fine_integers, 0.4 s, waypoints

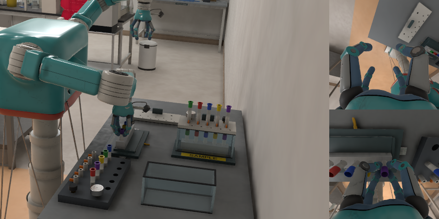R 327 -82 900, 0 -1 -100, -74 -67 1, 17, tips 0 -14 123, 16 0 123, 0 16 123, -14 0 122. L 317 440 1168, -1 0 -100, 92 -39 -1, 71, tips 0 42 123, 42 0 123, 0 -42 123, -42 0 123. Base. Camera 551 -1518 1555, -5 93 -36, 99 8 8
32655,-8218,90039,28684,-12645,25,1702,0,-1446,12303,1617,0,12313,0,1596,12339,-1414,0,12244,31660,43973,116800,-26120,-17366,124,7073,0,4184,12272,4196,0,12268,0,-4229,12268,-4173,0,12290,0,0,0

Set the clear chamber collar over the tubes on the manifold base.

32967,-8606,93587,28721,-12585,26,8118,0,-5042,12265,5169,0,12273,0,5146,12295,-5090,0,12293,31636,43972,116813,-26121,-17367,121,7093,0,4281,12271,4226,0,12270,0,-4241,12264,-4230,0,12288,0,0,-2
